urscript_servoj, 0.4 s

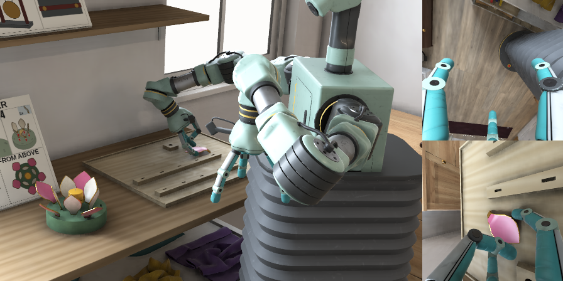R joints 70 69 -96 60 -139 131 121, 278 -630 40, -65 -1 -76, 76 1 -65, 66, tips 0 28 103, 41 24 147, -41 23 147. L joints 102 63 -68 144 -107 130 -52, 271 266 289, 0 0 -100, 0 -100 0, 142, tips 0 82 147, 71 -41 147, -71 -41 147. Torso joints 371. Base. Camera 514 1500 862, -12 -93 -35, -99 11 6
servoj([1.2167, 1.2130, -1.6798, 1.0392, -2.4224, 2.2879, 2.1120]) # right
rq_move(137) # right
set_thumb([0.000, 0.028, 0.103]) # right
set_index([0.041, 0.024, 0.147]) # right
set_middle([-0.041, 0.023, 0.147]) # right
servoj([1.7844, 1.1069, -1.1911, 2.5180, -1.8664, 2.2775, -0.9011]) # left
rq_move(0) # left
set_thumb([0.000, 0.082, 0.147]) # left
set_index([0.071, -0.041, 0.147]) # left
set_middle([-0.071, -0.041, 0.147]) # left
set_torso([0.371])
set_base([0.000, 0.000, 0.0000])

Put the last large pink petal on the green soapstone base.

servoj([1.2000, 1.2082, -1.6705, 1.0300, -2.4118, 2.2721, 2.1207]) # right
set_index([0.041, 0.025, 0.147]) # right
set_middle([-0.038, 0.026, 0.146]) # right
servoj([1.7846, 1.1059, -1.1913, 2.5176, -1.8665, 2.2778, -0.9007]) # left
set_base([0.000, 0.000, -0.0002])
